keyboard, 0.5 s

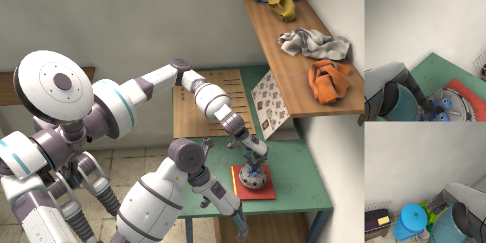R 84 893 507, 0 100 0, 75 0 -66, 119, tips 21 -14 152, 30 130 154, 6 130 155. L 287 1225 973, 0 100 0, -98 0 19, 0, tips 22 -43 153, 24 -70 155, 9 -55 94. Base. Camera 1351, -3 69 72, 100 4 0

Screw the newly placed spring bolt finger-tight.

L> thumb -5 -3 0 index 2 2 -1
